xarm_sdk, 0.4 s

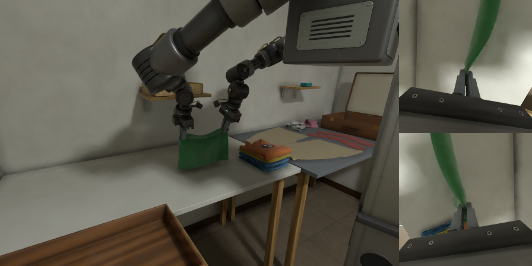R 526 -142 948, 35 0 -94, 90 -27 34, 7. L 591 73 948, 29 -20 -94, -90 28 -34, 5. Base. Camera -75 661 1234, 66 -69 -29, -72 -69 0
right.set_servo_cartesian([526.3, -141.7, 948.4, 160.3, -5.6, 75.2])
right.set_gripper_position(57)
left.set_servo_cartesian([591.4, 73.1, 947.7, -160.3, -5.6, -109.1])
left.set_gripper_position(37)
base.move(0.0, 0.0, 0.0)

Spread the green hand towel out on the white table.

right.set_servo_cartesian([502.3, -133.9, 930.1, 156.8, -5.7, 75.5])
right.set_gripper_position(44)
left.set_servo_cartesian([568.9, 79.3, 927.4, -156.5, -5.5, -109.4])
left.set_gripper_position(17)
